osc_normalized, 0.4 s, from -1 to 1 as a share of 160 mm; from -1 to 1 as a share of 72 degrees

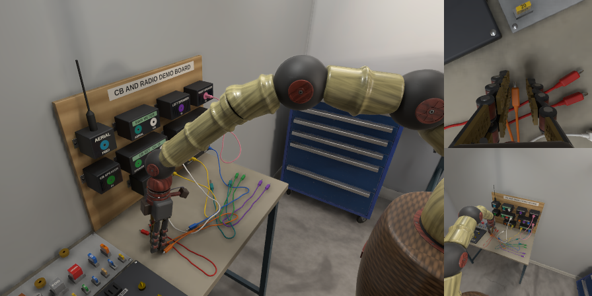R 709 391 29, 5 16 -99, 96 -27 0, 23. Camera 158 736 743, 55 -66 -52, -77 -64 1

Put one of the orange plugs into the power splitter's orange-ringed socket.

[-0.037, -0.124, -0.017, 0.000, 0.000, 0.000, 0.65]
